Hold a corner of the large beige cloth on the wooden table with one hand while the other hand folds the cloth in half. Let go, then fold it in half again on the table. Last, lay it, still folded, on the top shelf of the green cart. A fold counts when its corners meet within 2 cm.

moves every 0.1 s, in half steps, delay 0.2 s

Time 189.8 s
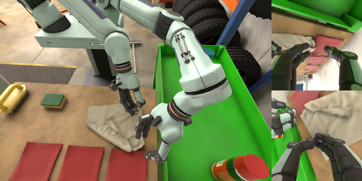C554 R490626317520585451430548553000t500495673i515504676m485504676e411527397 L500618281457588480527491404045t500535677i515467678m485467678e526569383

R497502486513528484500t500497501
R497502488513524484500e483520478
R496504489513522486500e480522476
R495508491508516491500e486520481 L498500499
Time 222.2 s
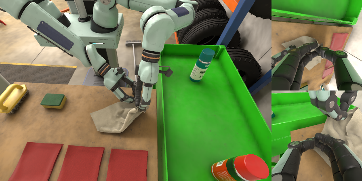C554 R491630336571557459451500413000t500496674i515504677m485504676e380527377 L498612317485590459508460409000t500510676i515493678m485494678e552570420

hold
hold
hold
hold
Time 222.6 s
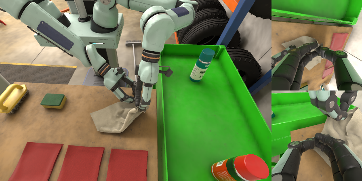C554 R491630336571557459451500413000t500496674i515504677m485504676e380527377 L498612317485590459508460409000t500510676i515493678m485494678e552570420

hold
hold
hold
hold
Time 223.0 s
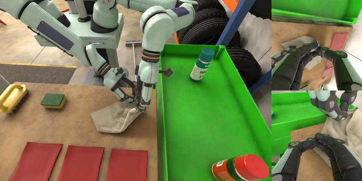C554 R491630336571557459451500413000t500496674i515504677m485504676e380527377 L498612317485590459508460409000t500510676i515493678m485494678e552570420

hold
hold
hold
hold
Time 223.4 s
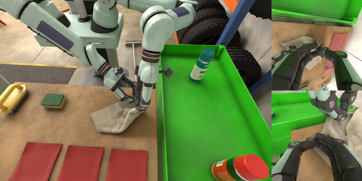C554 R491630336571557459451500413000t500496674i515504677m485504676e380527377 L498612317485590459508460409000t500510676i515493678m485494678e552570420

hold
L500502500
L501504503498500499500
L500508504
